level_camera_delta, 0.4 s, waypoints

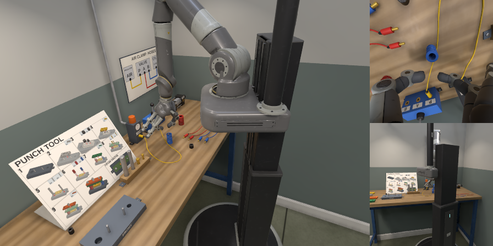R -147 611 1020, -12 99 8, -81 -5 -58, 26, tips 0 -26 158, 30 125 157, 0 24 160, -30 124 157. Base. Camera 693, -3 50 87, 100 6 0

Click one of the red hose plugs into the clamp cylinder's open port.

R539500511500565498499t500499500i500499500m500500500r500499501 B500500500
